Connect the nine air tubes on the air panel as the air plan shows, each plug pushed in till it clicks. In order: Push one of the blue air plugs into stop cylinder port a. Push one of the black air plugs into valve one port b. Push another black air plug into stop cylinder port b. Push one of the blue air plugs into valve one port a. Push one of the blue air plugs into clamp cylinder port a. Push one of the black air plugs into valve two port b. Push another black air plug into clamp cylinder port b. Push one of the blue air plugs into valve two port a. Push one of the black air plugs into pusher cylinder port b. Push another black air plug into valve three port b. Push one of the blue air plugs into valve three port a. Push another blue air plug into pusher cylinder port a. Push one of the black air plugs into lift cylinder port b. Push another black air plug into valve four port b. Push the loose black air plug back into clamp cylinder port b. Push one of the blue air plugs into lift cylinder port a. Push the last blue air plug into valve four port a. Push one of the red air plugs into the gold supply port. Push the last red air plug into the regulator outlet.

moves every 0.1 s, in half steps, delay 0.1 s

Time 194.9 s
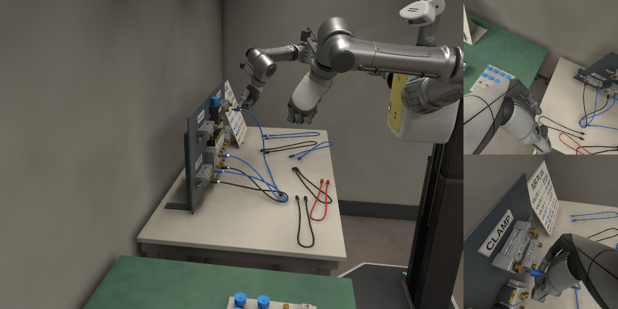C522 R506619682444578472515542589001t518539621i519562623m507549566r489547559e593563730 L547572508525566571567436537012t516470622i518429623m506453580r489457571e637538468

Rt500512496m500499501r500500501
Rt500512496i502489494
Rt500512495
R499500503t500512495
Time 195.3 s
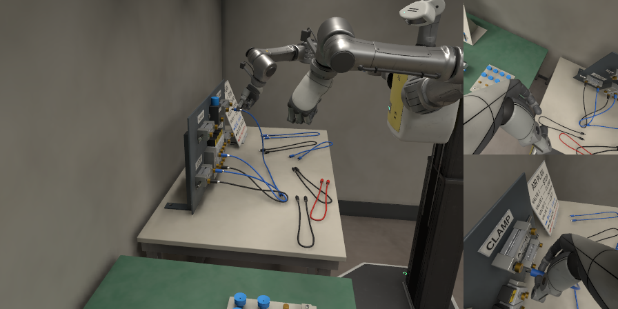C522 R506619682444578472515542589001t518538622i519562623m507549567r489547560e593563730 L546572508525566571567436537012t516470622i518429623m506453580r489457571e637538468

R495502504t500512495r500499500
R491504505t500512496
R490502506t500512496
R491500504t500512496
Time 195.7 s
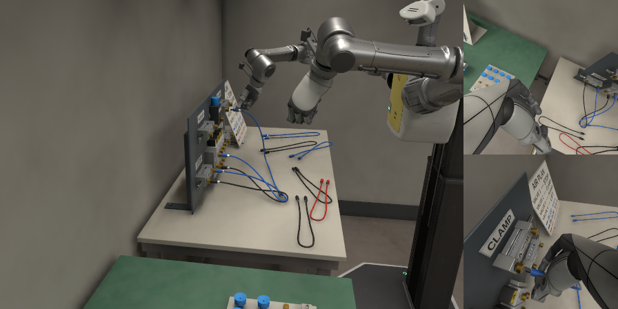C522 R504620683444578472515542589001t518539621i519562623m507548567r489547560e592563729 L546572508525566571567436537012t516470622i518429623m506453580r489457571e637538468

R493498503t500512496
R494496502t500512495
R497496503t500512495
R499498503t500513495i502487494
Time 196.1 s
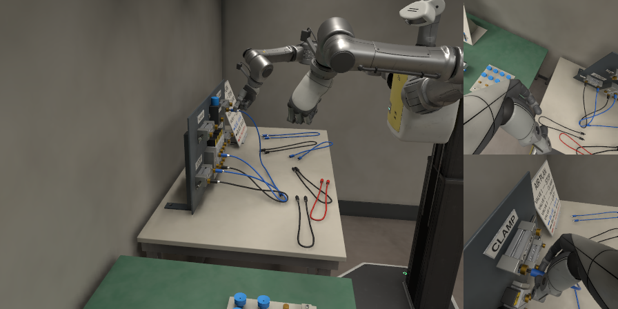C522 R502619683444578472515542589001t518539621i519562623m507549567r489546560e591563729 L547571508525566571567436537012t516470622i518429623m506453580r489457571e637538468

Rt501516494i503484492
Rt501519493i504482490
Rt501521491i504479488
Rt502525488i505477484
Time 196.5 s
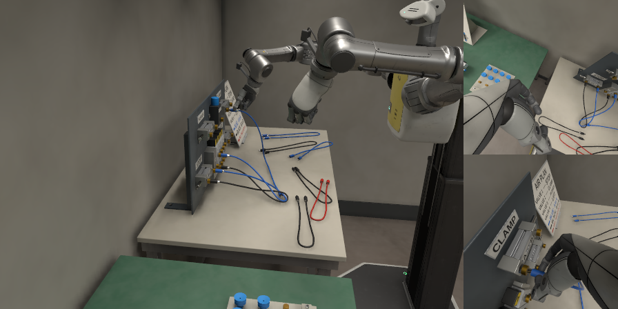C522 R502620683444578472515542589000t518539621i519562623m507548567r489546560e591563729 L547571508525566571567436537012t516470622i518429623m506453580r489457571e637538468

Rt502526487i505475483
Rt502526487
Rt502527487i505475484
Rt503527487
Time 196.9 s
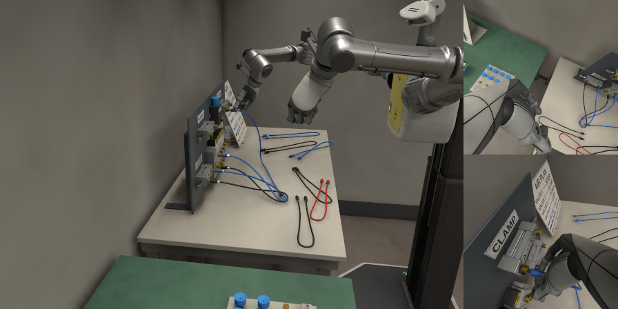C522 R502620683444578472515542589000t518539621i520561623m507549567r489546560e591563729 L547571508525566571567436537012t516470622i518429623m506453580r489457571e637538468

Rt503527487
Rt502527487
R499498503t502527487
R495496504t502527487
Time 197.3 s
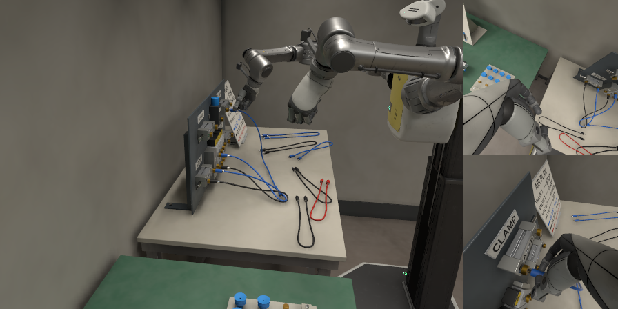C522 R502620683444578472515542589000t518539622i519561623m507549567r489546560e591563729 L547571508525566571567436537012t516470622i518429623m506453580r489457571e637538468

R489496504t502527486
R485496506t502527486
R485498506t502527487
R483498506t502527487
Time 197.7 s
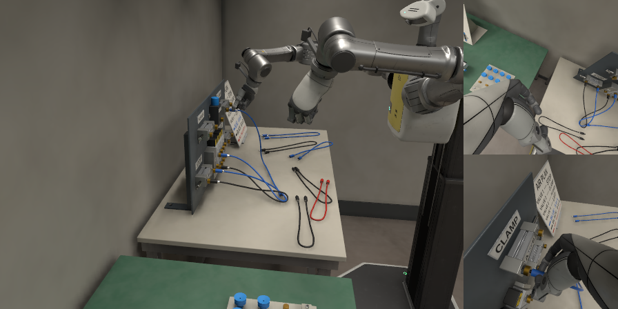C522 R501619683445578472515542589000t518539621i519561623m507549567r489546560e591564727 L547571508525566571567436537012t516470622i518429623m506453580r489457571e637538468

R485498506t502527487
Rt502527487
Rt503527487
Rt503527487
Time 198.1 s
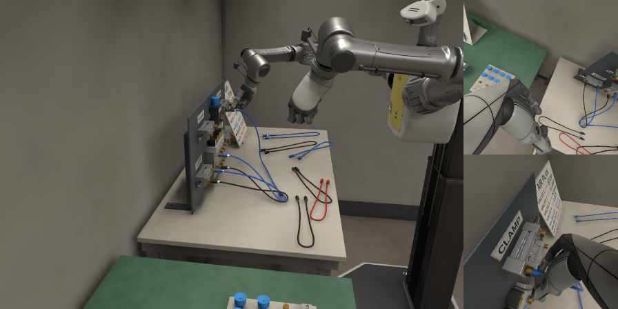C522 R500619683445579472515542589000t518539621i519561623m507549567r489546560e590564727 L547571508525566571567436537012t516470622i518429623m506453580r489457571e637538468

Rt503527487i506475483
Rt503527487
Rt503527487
Rt503527487
